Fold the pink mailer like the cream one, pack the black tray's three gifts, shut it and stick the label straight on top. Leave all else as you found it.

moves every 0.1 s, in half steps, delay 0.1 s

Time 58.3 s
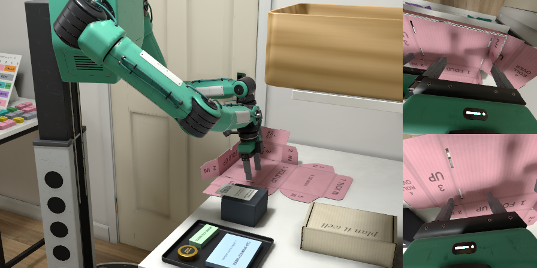C520 R547687644516599494546498589080e495607571 L551672684520597490546500589109e461632741

R513502430504500501500e497490442 L515564470503500506500
R515508440503500500500e494494456 L507568484
R515512449503500500500 L504564493501500501500
R514514461 L501550499
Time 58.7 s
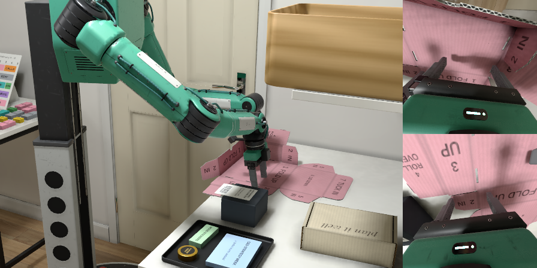C520 R550688630515599497546496589080e494605558 L554687678516598492546500589109e467634732

R509516473501500501500 L500536500
R504518487 L497532500
R503518494 L499542501
R503514500 L499544501
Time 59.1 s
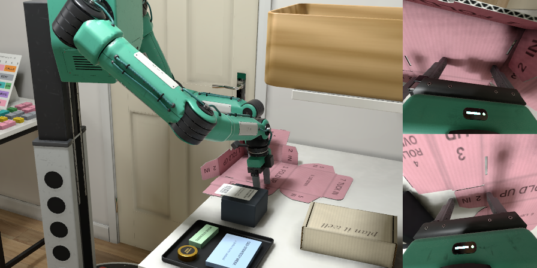C520 R552691625515599498546495589080e493606555 L555691678516598491546500589109e467634730

hold
hold
R507502510
R511500521501502499500
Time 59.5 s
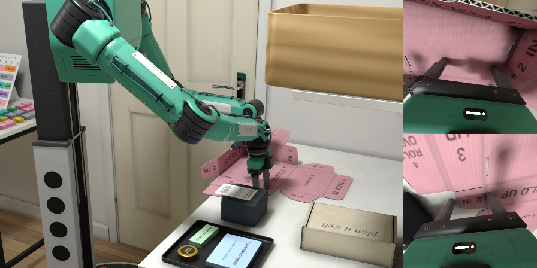C520 R552691625514599497546496589080e493606556 L555691678515598492546500589109e468634730

R509498519
hold
L497544500
hold
hold
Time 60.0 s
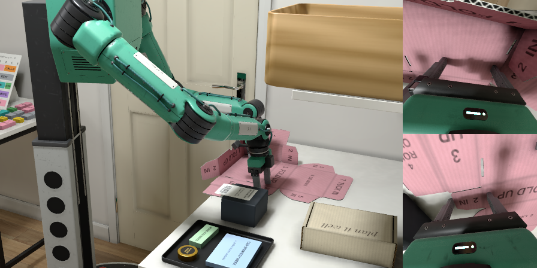C520 R553691627515599497547495588081e493606558 L555691678515599492546500589109e468634730

R504498507
R506496508
R506488511
R506476511
R508466515
R512458522e514480500
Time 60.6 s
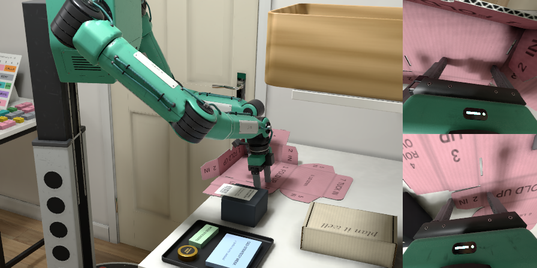C520 R553689627515599497547496588081e494606558 L555691678515599492546500589109e468634730

R518456531
R521462536503500500474
R521478530
R521494525504498501500
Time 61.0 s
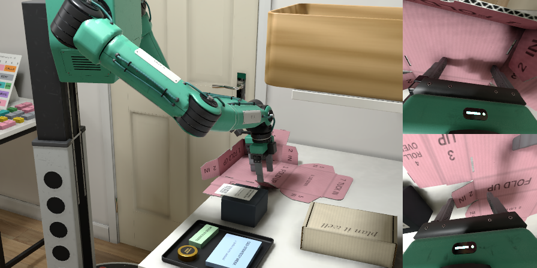C520 R555680630514599495547498588073e497601559 L555691678515598492546500589109e468634730

R521518506504498504500
R522526491503500506467
R529528489503500503500
R533532503
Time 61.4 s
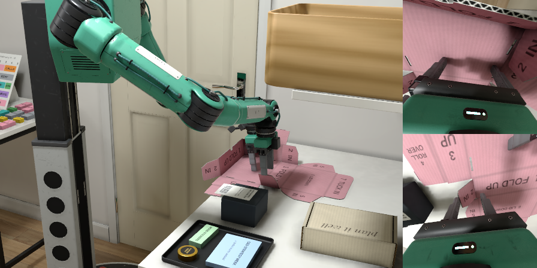C520 R556677630507600494547502588040e499599562 L556691678516598492544500590109e468634729

R529532507506500497500
hold
hold
R519530506507500490504
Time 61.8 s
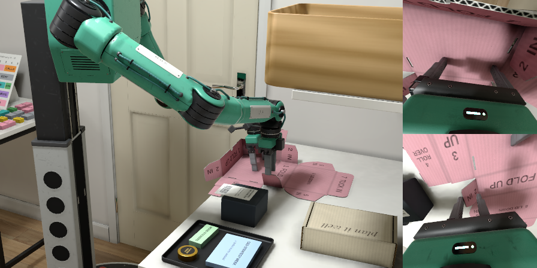C520 R558677629504600493547504588032e500599565 L556691678517598492543500590108e467634729

hold
hold
hold
R519530509507500493492
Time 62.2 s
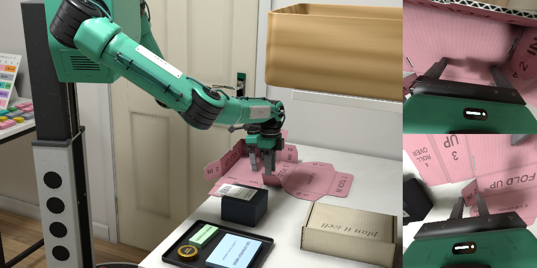C520 R558677629505600493547504588031e500599564 L556691678517598492543500590108e467634729

hold
hold
hold
R520532508505500491492
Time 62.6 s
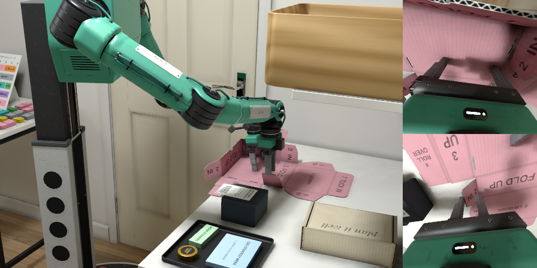C520 R558677629504600494547503588029e500599564 L556691678517598492543500590108e467634729

hold
hold
hold
R519534506505500491492
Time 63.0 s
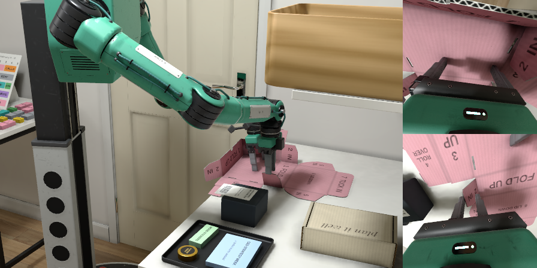C520 R558676629504600494547504588027e500599564 L556691678517598492543500590108e467634729

hold
hold
hold
R519536506507500493492
hold
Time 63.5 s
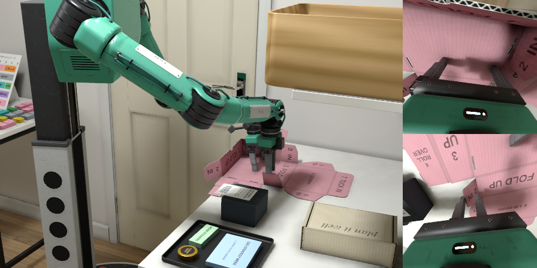C520 R558676629505600494547503588022e500599564 L556691678517598492543500590108e467634729

R519536506504500493500
hold
R517538505504500493492
hold
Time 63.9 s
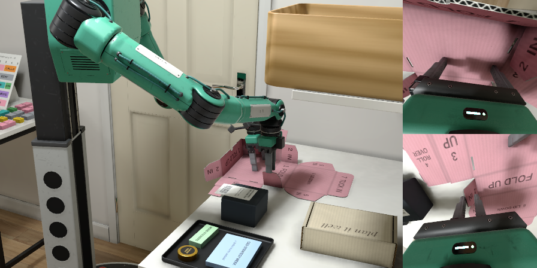C520 R559676630504600494547503588018e500599564 L556691678517598491543500590108e467634729

R517540502504500493492
hold
R517542502504500493494
hold
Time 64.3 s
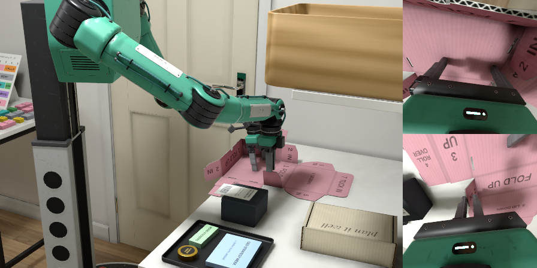C520 R559675630505600495547503588012e500598564 L556691678517598491543500590108e467634729

R517544499504500493495
R515544498
R515546495501502493497
hold
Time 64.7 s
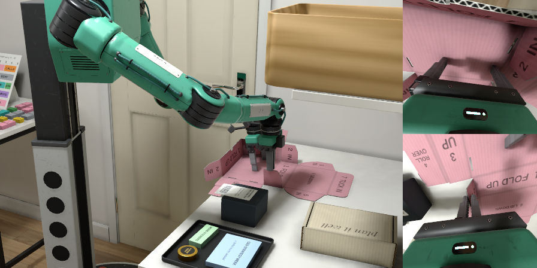C520 R559675631506600496546501589003e500598564 L556691678518598491543500590108e467634729

R514548494500502494497
hold
hold
R499538501498502496500
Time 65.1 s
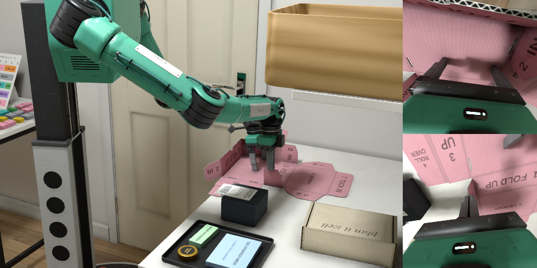C520 R559674631506600497546500589002e500598564 L556691678517598491543500590108e467634729

R481528509
R464522521498502496500e490512493
R450520530498502496500e490512496
R447524530497500494500
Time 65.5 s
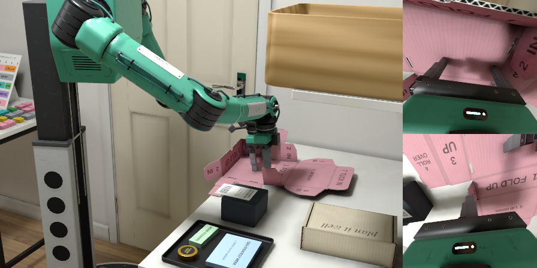C520 R554675633510599495546500589000e500599561 L556691678516598492543500590108e467634730

R458504524495500490500
R460506520494500486500
R462512520492500485500
R465520520492500485500
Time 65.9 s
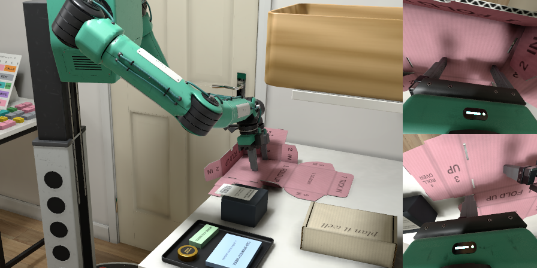C520 R544678639520597490546500589000e497603562 L556691678516598492543500590108e467634729

R468528517491502486500
R472534515491500486500
R478536515492500485500e492516523
R488538508492500488500
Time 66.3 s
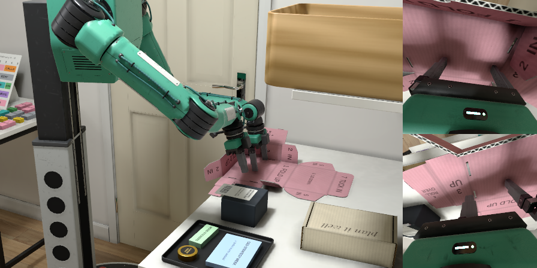C520 R538683642530594484547500588000e495606565 L556691678516598492543500590108e467634729

R500534500495500490500
R506532497
R507530496500500497500
R508528497499500499500
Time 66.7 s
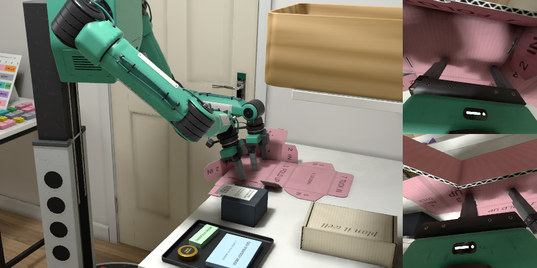C520 R537690643536592482547500588000e493609569 L556691678516598492543500590108e467634729

R510528495
R510530495
hold
hold
R508500494503494506500e507490487
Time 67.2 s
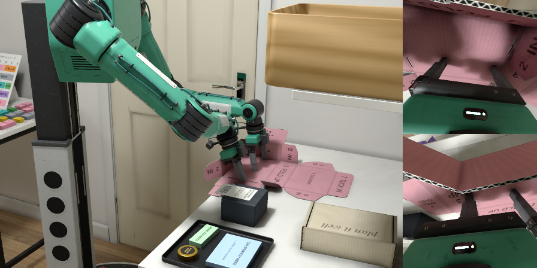C520 R537691643536591481547500588000e492610570 L556691678517598492543500590108e467634729

R510472493506490511540e515478470
R514450488508492512540e517472464
R518448481508494512540e516470463
R533450468506496514500
